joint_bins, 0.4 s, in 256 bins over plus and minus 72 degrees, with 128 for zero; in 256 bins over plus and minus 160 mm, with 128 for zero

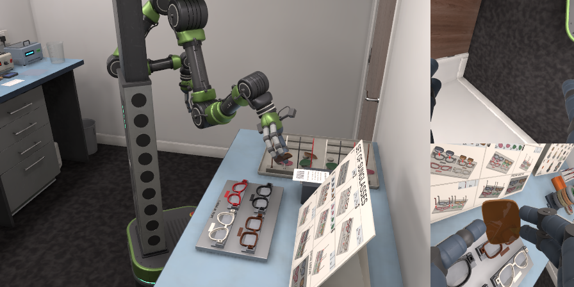R joints 77 14 115 13 -98 52, 198 -795 1105, -11 -85 -51, -66 -32 68, 34, tips 0 -26 145, 12 26 147, -12 25 147. L joints -3 -46 143 0 -104 -12, 235 192 919, 51 -16 -84, -82 20 -53, 126, tips 0 75 145, 12 -74 147, -12 -74 147. Torso joints 689. Base. Camera -292 -1709 1652, 27 85 -44, 95 -31 -2

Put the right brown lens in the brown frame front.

141 144 100 142 134 170 39 128 128 128 128 128 128 128 128 128 128 128 128 128 128 128 255 128 128 128 128 128 128 128 128 128 128 128 128 128
